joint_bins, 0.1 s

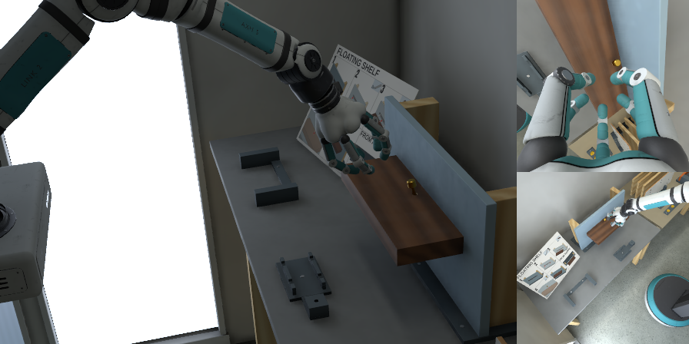R joints -21 46 82 -24 25 112, 774 223 290, 51 0 -86, 27 -95 15, 49, tips 0 -32 147, 31 -10 147, 19 27 146, -19 26 146, -31 -10 146. Torso joints 899. Base. Camera 364 -1113 1002, 12 88 -46, 98 -18 -9

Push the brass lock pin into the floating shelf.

129 138 113 136 133 118 55 128 128 128 128 128 128 126 126 128 129 126 128 131 129 128 128 128 128 128
